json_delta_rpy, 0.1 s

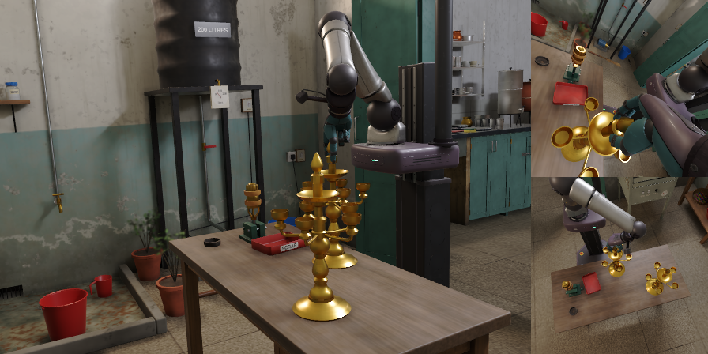R 381 218 307, 0 0 -100, -36 -93 0, 23, tips 15 28 124, 24 66 125, 6 65 125, -10 43 56, -22 41 51. Base. Camera 1010 1392 462, -34 -93 -15, -94 35 -5

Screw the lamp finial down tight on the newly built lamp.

{"arm": {"position": {"x": 0.3, "y": -0.3, "z": -0.1}, "rotation": {"roll": 0.0, "pitch": 0.0, "yaw": 0.8}, "grip": 0.09, "thumb": {"thumb_x": -1.0, "thumb_y": -7.5, "thumb_z": 1.6}, "index": {"index_x": -0.1, "index_y": 3.8, "index_z": 0.7}, "middle": {"middle_x": 0.2, "middle_y": 2.6, "middle_z": 0.8}}}
